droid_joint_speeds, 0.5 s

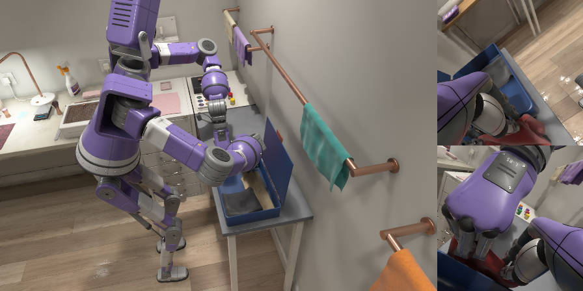R joints 86 40 -96 90 122 -39 -69, 424 -25 828, -9 23 -97, -2 97 23, 0, tips 15 35 125, 21 50 126, 4 50 125, -12 47 122. L joints 104 24 -117 112 64 -42 8, 344 -26 827, 2 22 -98, -2 98 22, 0, tips 14 -35 125, 22 -49 125, 3 -50 126, -13 -48 122. Torso joints 459. Base. Camera 234 -1026 1757, 8 75 -65, 99 -16 -6

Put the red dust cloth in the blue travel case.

[-0.15, 0.09, 0.12, -0.11, 0.24, -0.11, -0.38, 1.00, 0.000, 0.000, 0.000, 0.000, 0.000, 0.000, 0.000, 0.000, 0.000, 0.000, 0.000, 0.000, -0.02, -0.26, -0.01, -0.18, 0.03, -0.10, 0.09, 1.00, 0.000, 0.000, 0.000, 0.000, 0.000, 0.000, 0.000, 0.000, 0.000, 0.000, 0.000, 0.000, 0.001, 0.000, 0.000, 0.000]
